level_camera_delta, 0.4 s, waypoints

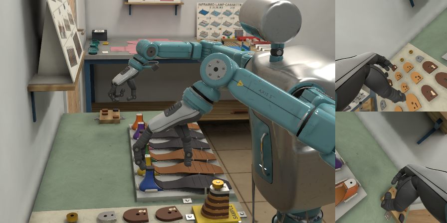R -163 507 1595, 0 100 0, -92 0 -39, 16, tips 18 25 107, 17 69 108, 6 43 74. L 2 395 836, 0 100 0, 99 0 12, 80, tips 15 1 125, 24 -94 125, 7 -94 125. Base. Camera 602, 1 32 95, 100 -2 0

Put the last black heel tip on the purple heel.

R464509602501485500499t500500500i500500500m500500500 L500500500500500500501t500500500i500500500m500500500 B500500500
